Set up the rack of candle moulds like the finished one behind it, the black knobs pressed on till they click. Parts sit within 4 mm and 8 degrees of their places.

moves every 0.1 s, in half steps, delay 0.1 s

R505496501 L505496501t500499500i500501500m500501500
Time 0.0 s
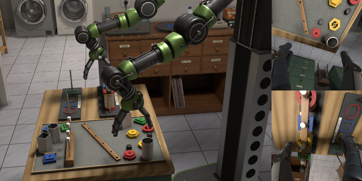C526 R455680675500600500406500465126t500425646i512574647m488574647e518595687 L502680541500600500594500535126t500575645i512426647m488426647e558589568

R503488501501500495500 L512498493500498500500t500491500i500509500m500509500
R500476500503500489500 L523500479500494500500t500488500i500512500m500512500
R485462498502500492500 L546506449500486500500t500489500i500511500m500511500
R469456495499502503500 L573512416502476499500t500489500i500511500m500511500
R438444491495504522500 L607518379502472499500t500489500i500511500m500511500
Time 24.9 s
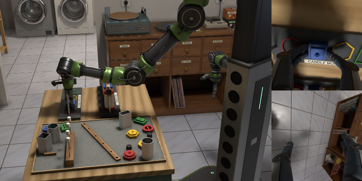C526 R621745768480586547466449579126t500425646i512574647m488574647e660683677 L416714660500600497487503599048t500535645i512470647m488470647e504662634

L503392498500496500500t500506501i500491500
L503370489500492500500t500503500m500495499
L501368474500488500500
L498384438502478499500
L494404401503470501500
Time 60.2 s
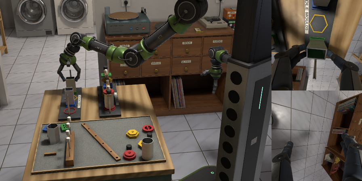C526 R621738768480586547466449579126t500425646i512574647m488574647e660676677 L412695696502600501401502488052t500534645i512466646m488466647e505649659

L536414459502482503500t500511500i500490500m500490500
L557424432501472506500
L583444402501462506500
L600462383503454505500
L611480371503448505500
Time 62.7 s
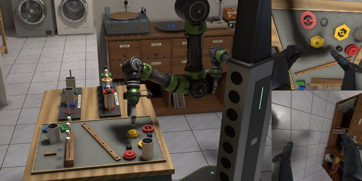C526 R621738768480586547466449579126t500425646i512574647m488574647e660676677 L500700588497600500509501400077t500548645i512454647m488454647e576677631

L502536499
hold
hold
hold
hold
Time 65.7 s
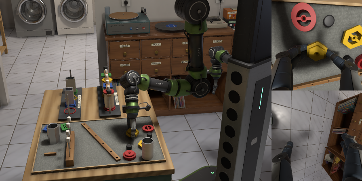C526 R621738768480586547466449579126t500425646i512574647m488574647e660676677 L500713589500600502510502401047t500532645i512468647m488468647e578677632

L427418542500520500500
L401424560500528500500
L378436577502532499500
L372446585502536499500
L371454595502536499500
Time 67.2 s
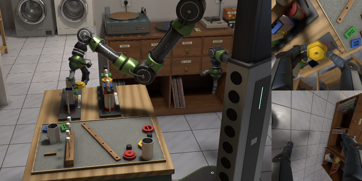C526 R621738768480586547466449579126t500425646i512574647m488574647e660676677 L433681646502600500444501417047t500532645i512469647m488469647e517663641

L420498626504534502500
L433520613502530503500
L448542595502526503500
L464568568501518502500
L479588543501512502500
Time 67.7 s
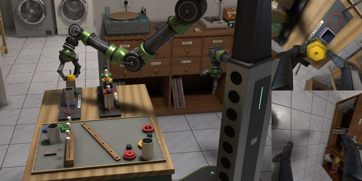C526 R621738768480586547466449579126t500425646i512574647m488574647e660676677 L416683674502600501424502435047t500532645i512469647m488469647e505652653

L491600520501508502500
L499602505
L502588499501504502500
L503572498
L503550498
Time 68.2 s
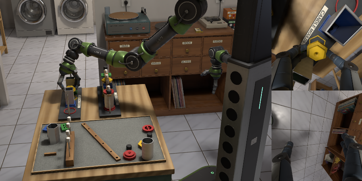C526 R621738768480586547466449579126t500425646i512574647m488574647e660676677 L414704679502600501421502439047t500532645i512469647m488469647e506651654

L503532498
L503514498
hold
hold
hold
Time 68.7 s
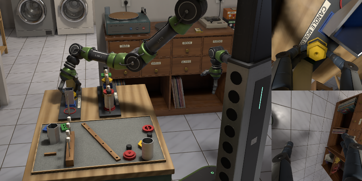C526 R621738768480586547466449579126t500425646i512574647m488574647e660676677 L414710678502600501421502439047t500532645i512469647m488469647e506652654

hold
L502498499
L502500499
L502506499503500501500
L502510499504500500500
L502514499
L502514499
L502512499
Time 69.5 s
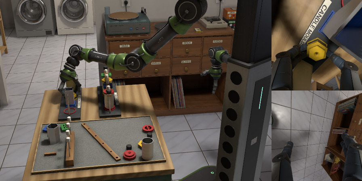C526 R621738768480586547466449579126t500425646i512574647m488574647e660676677 L414711678502600503421503439047t500532645i512469647m488469647e506652653

L502510499
hold
L504502500
hold
hold
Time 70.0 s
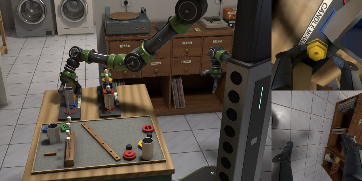C526 R621738768480586547466449579126t500425646i512574647m488574647e660676677 L414713678502600503421503439047t500532645i512468647m488469647e506652653

hold
L502500499t500489498i500510498m500510498
L502502499t500496499i500504499m500504499
Lt500501500i500499500m500499500
L502498499t500502500i500498500m500498500
L502482499t500503500i500496500m500496500
L502462499t500504500i500496500m500496500
L502426499t500507500i500493500m500493500
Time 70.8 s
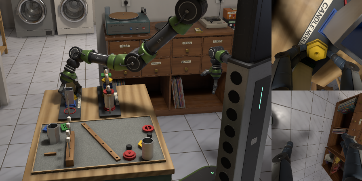C526 R621738768480586547466449579126t500425646i512574647m488574647e660676677 L414714678502600503421503439052t500535645i512466647m488466647e506652653

L502396499500498500500t500505500i500495500m500495500
L502378492500496500500
L500378481500492500500
L497398453500486500500
L492422421499478498500
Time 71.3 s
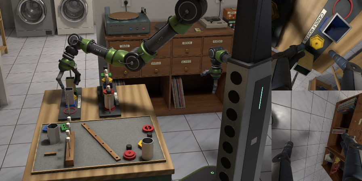C526 R621738768480586547466449579126t500425646i512574647m488574647e660676677 L414693677502600503422503438063t500541645i512460647m488460647e505651653

L485456383499470498500
L481486353497464499500
L478516338498460501500
L480534332498458501500
L479544335498458501500
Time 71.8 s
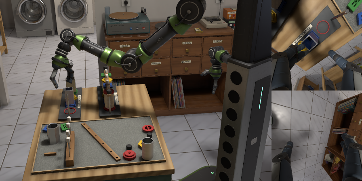C526 R621738768480586547466449579126t500425646i512574647m488574647e660676677 L410685653501600503437503422063t500541645i512460647m488460647e501651644

L480548337497458499500
L480548344497460499500
L482548352498464501500
L484548369498468501500
L487550391498474501500
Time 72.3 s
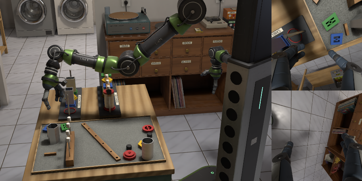C526 R621738768480586547466449579126t500425646i512574647m488574647e660676677 L404695618501600502464502407063t500541645i512460647m488460647e496648630

L492550421498480501500
L497548445498486501500
L500538469
L501528486500496500500
L501514495501498502500
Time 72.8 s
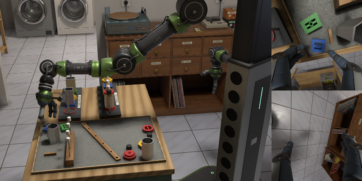C526 R621738768480586547466449579126t500425646i512574647m488574647e660676677 L402706601501600502478502403063t500541645i512460647m488460647e492642623

hold
hold
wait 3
L503496501
hold
hold
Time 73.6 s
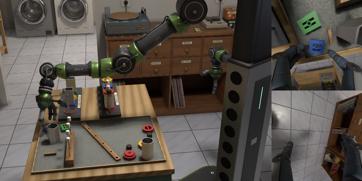C526 R621738768480586547466449579126t500425646i512574647m488574647e660676677 L402708601500600502479502402063t500541645i512460647m488460647e491641622

L505510501
L505524501
L505536501
L503534501
L502524499
L502514499
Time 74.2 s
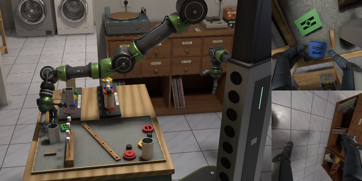C526 R621738768480586547466449579126t500425646i512574647m488574647e660676677 L402713601500600502479502402063t500541645i512460647m488460647e491641623

hold
hold
hold
L504500500t500496501i500504500m500504500
Lt500495501i500505500m500505500
Li500505500m500505500
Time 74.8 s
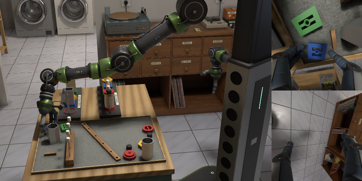C526 R621738768480586547466449579126t500425646i512574647m488574647e660676677 L402716601500600502479502402063t500540645i512461647m488461647e490639622

Lt500495500i500505500m500505500
Lt500495500i500505500m500505500
Lt500495500i500505500m500505500
Lt500495500i500505500m500505500
Lt500494500i500505500m500505500
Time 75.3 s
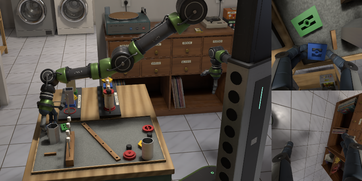C526 R621738768480586547466449579126t500425646i512574647m488574647e660676677 L402716601500600502479502402047t500533646i512468647m488468647e490640622

Lt500497499i500502499m500502499
Lt500492498i500505499m500505499
L503492501t500488496i500509498m500509498
L503488501t500486496i500511498m500511498
L503488501
Lm500512497
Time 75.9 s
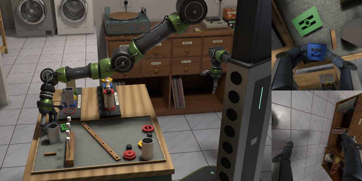C526 R621738768480586547466449579126t500425646i512574647m488574647e660676677 L402715601500600502479502402043t500529645i512469647m488469647e490640622

hold
hold
R502498499 L502496499
R502490499e500490500 L502486499e496482500
R503472501e500472500 L502470499e496466500
R503454501e500456500 L503450498e497452499
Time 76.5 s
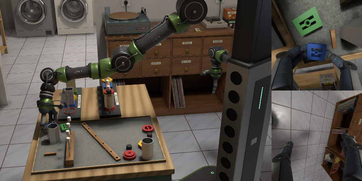C526 R621737768480586547466449579126t500425646i512574647m488574647e660675677 L402715601500600502479502402043t500529645i512469647m488470646e490640623

R503442501e500448500 L504438500e498446501
R502438499e500446500 L504434500e500446500
R502442499e500446500 L504440500e498444501
R502454499e501448502 L503454501e494440501
R503474501e499464503 L503472501e494456501
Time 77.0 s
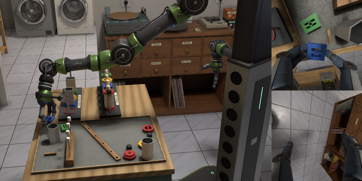C526 R621727768480586547466449579126t500425646i512574647m488574647e660665677 L402704601500600502479502402043t500529645i512469647m488470646e490629622

Le496476500
hold
hold
L504478502500502500500
L505460509500508500500
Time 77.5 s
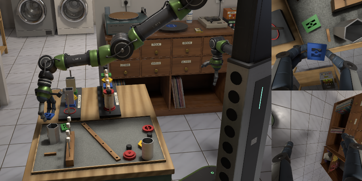C526 R621722768480586547466449579126t500425646i512574647m488574647e660660677 L402700601500600502479502402043t500529645i512469647m488470646e490624623

L511434533500522500500
L520418563500538500500
L527416603500560500500
L533426632499576498500
L537444653499588498500
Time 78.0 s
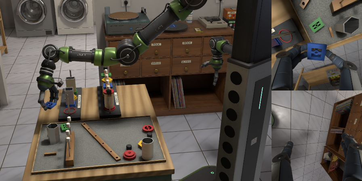C526 R621722768480586547466449579126t500425646i512574647m488574647e660660677 L404687610501600502460502408043t500530645i512469647m488470646e497633626

L539458661499590498500
L539472657502590499500
L537484649502584499500
L532498630502576499500
L527512610502564499500
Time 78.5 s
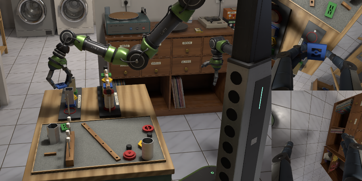C526 R621722768480586547466449579126t500425646i512574647m488574647e660660677 L412679643502600500413502452043t500530645i512469647m488470646e509643637

L521528581503548498500
L514538554503532498500
L509536530502518499500
L506528513501510502500
L504514502501504502500t500488497i500512497
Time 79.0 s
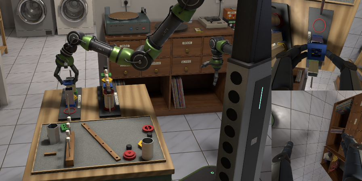C526 R621722768480586547466449579126t500425646i512574647m488574647e660660677 L416684660504600500401504485043t500530645i512469647m488470646e513646641

L504506500
hold
hold
L502506499
L501514497
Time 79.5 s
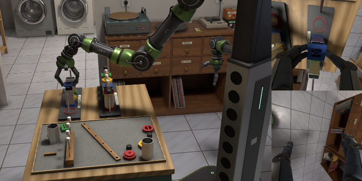C526 R621722768480586547466449579126t500425646i512574647m488574647e660660677 L416687661503600500401503486043t500530645i512470646m488470646e514646641

L501520497
L502520499
L502518499
L503514501
L504510500
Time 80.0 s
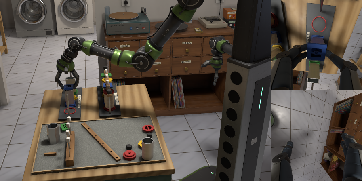C526 R621722768480586547466449579126t500425646i512574647m488574647e660660677 L416691660503600500401503486043t500530645i512470646m488470646e515646641

L503506501
hold
L502500499
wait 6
L503500498t500494499i500506499m500506499
Lt500499500i500501500m500501500
Lt500501500i500498500m500498500
L502498499t500502500i500497500m500497500
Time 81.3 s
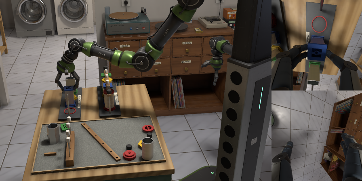C526 R621722768480586547466449579126t500425646i512574647m488574647e660660677 L416693660503600500401503486045t500531645i512469646m488469646e515647641

L502484499t500503500i500496500m500496500
L503464498t500508500i500492500m500492500
L506438491501494502500t500516500i500485500m500485500
L516426481500486500500
L534430456500472500500
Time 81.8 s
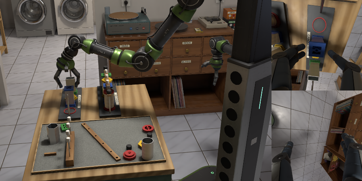C526 R621722768480586547466449579126t500425646i512574647m488574647e660660677 L417686660503600500401503485067t500542645i512458647m488458647e515647641

L556446431500458500500t500504500
L578472401500442500500
L592494381497430499500
L600516369497422499500
L601528366497420499500
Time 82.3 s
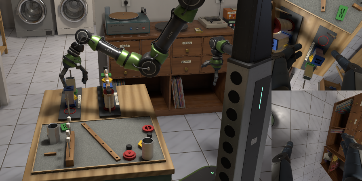C526 R621722768480586547466449579126t500425646i512574647m488574647e660660677 L428678644502600501411502455079t500549645i512453646m488453646e522652636

L604536367497420499500
L602536368497420499500
L604538367497420499500
L603538365497420499500
L603538365497420499500
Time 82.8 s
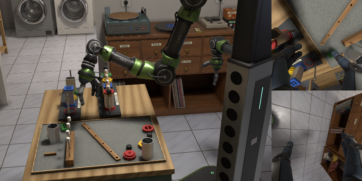C526 R621722768480586547466449579126t500425646i512574647m488574647e660660677 L451686613501600501457502410079t500549645i512452646m488453646e538658628

L603538365499420498500
L601538366499420498500
L603540365499420498500
L603538365497420499500
L601538366497422499500
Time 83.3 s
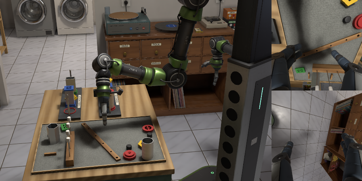C526 R621722768480586547466449579126t500425646i512574647m488574647e660660677 L472694584500600502515502401079t500549645i512452646m488453646e549661623

L597536371498424501500
L592536378500428500500
L583534393500436500500
L570530408499446498500
L555530429499458498500
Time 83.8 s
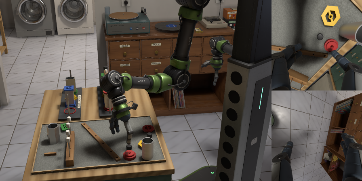C526 R621722768480586547466449579126t500425646i512574647m488574647e660660677 L491702558499600502563502422079t500549645i512452646m488453646e551661618

L542530446499468498500
L529528466500478500500
L516522481
L508512490500494500500
hold
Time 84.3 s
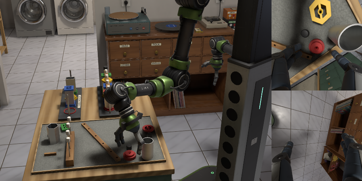C526 R621722768480586547466449579126t500425646i512574647m488574647e660660677 L498707548499600502577502436079t500549645i512452646m488453646e550660614

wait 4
L501500502
hold
hold
L501516502t500495500i500505500m500505500
L499532503
L499542503t500495500i500505500m500505500
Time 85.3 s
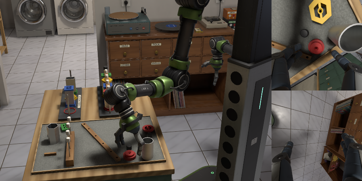C526 R621722768480586547466449579126t500425646i512574647m488574647e660660677 L498708548499600501578502437079t500549645i512453646m488453646e550660614

L500540500498500501500t500495500i500505500m500505500
L502528499t500495500i500505500m500505500
L502516499t500495500i500505500m500505500
Lt500495500i500505500m500505500
Lt500495500i500505500m500505500
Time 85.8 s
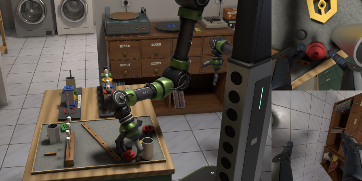C526 R621722768480586547466449579126t500425646i512574647m488574647e660660677 L498716548499600501578502437063t500540645i512461646m488461646e550660615

Lt500495500i500505500m500505500
Lt500495500i500505500m500505500
Lt500495500i500505500m500505500
Lt500495500i500505500m500505500
L501498502t500495500i500505500m500505500
